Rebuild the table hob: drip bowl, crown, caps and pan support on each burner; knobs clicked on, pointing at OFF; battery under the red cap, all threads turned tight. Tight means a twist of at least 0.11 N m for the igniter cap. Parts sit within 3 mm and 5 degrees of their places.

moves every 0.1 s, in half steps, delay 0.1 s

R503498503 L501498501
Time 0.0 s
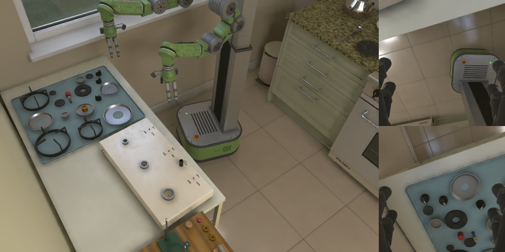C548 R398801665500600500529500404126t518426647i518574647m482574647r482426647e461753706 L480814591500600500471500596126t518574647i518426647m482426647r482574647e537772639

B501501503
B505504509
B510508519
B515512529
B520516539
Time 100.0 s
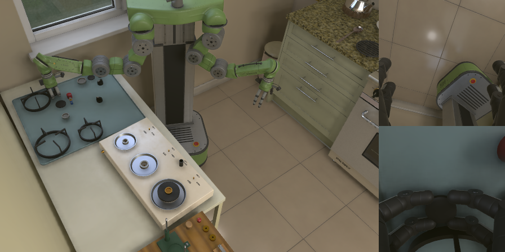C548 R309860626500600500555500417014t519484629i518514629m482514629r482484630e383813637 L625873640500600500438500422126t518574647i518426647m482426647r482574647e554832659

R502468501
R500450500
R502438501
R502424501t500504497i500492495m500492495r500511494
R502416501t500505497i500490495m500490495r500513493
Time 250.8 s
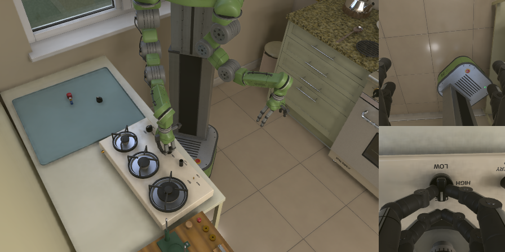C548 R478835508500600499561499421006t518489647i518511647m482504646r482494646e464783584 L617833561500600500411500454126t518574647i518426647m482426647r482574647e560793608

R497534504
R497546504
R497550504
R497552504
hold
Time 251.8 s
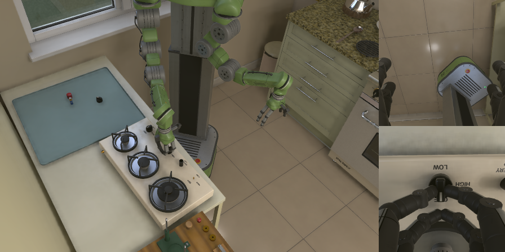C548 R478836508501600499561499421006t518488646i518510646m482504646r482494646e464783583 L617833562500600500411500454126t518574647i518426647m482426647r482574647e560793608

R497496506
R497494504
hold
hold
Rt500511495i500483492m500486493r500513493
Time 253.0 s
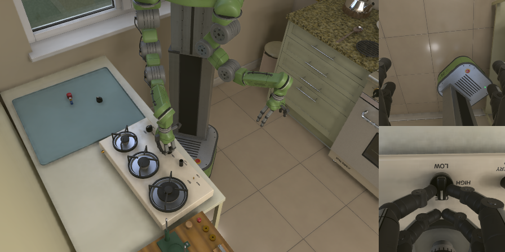C548 R478835508500600499561499421012t519486647i518514647m482507646r482491646e464783584 L617833561500600500411500454126t518574647i518426647m482426647r482574647e560793608

Rt500497500m500510501r500492501
Ri500502500
R499494504m500503500
R499468504
R498440502m500501500
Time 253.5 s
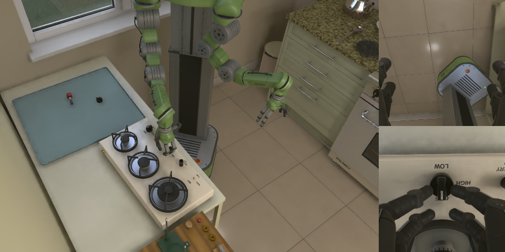C548 R478835508500600499561499421021t519482646i518519647m482518647r482482646e464783584 L617833561500600500411500454126t518574647i518426647m482426647r482574647e560793608

R498418502
R500416502
R500444502e501458494 Le500502498
R499480504
R497498504
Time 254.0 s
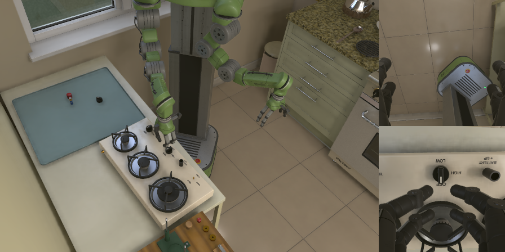C548 R478817508500600499561499421021t519482646i518519647m482518646r482482646e464774583 L617833561500600500411500454126t518574647i518426647m482426647r482574647e560793608

hold
B501500501
B504503510
B510509526
B516516544
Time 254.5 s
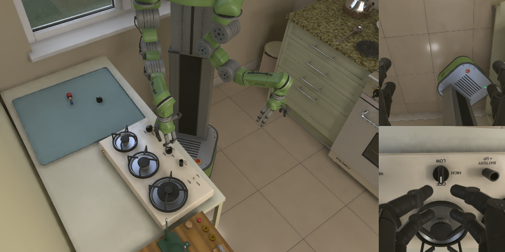C548 R479817508500600499562499422021t519482646i518519647m482518646r482482646e465773582 L618833562500600500412500453126t518574647i518426647m482426647r482574647e560793608

B521520557
B523522563
B523522562
B520519553
B514513539
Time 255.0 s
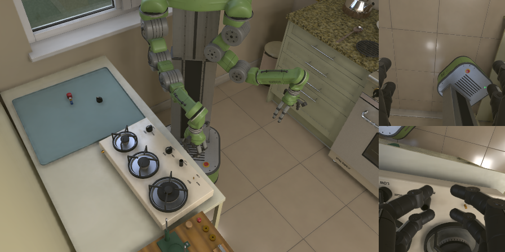C548 R516818492500600500576500435021t519482646i518519647m482518646r482482646e487773562 L641833573500600501423500437126t518574647i518426647m482426647r482574647e575793607

B507507521
hold
hold
hold
hold
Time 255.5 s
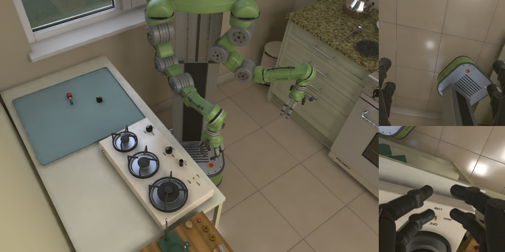C548 R530817489500600499581499441021t519482646i518519647m482518646r482482646e496773557 L648833579500600500428500431126t518574647i518426647m482426647r482574647e580793608

hold
hold
hold
hold
hold
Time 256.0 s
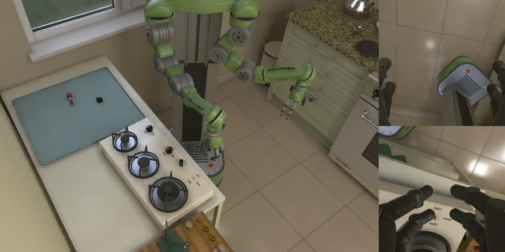C548 R531817489500600499581499441021t519482646i518519647m482518646r482482646e496773557 L649833579500600500428500431126t518574647i518426647m482426647r482574647e581793608

hold
R460500513500504500500
R423500524500510500500
R399500532500514500500
R390498536500514500500
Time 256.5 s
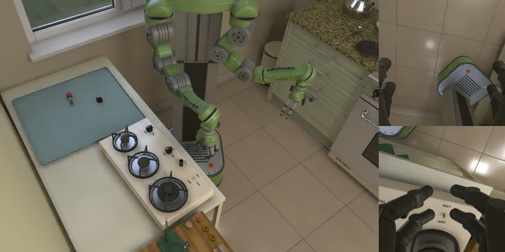C548 R523818491500600499579499439021t519482646i518519647m482518646r482482646e491775560 L649833579500600500428500431126t518574647i518426647m482426647r482574647e581793608

R387500537502516501500
R388500535502516501500
R389500534502516501500
R389502534502518501500
R386502534501518503500e459496542 Le500502500
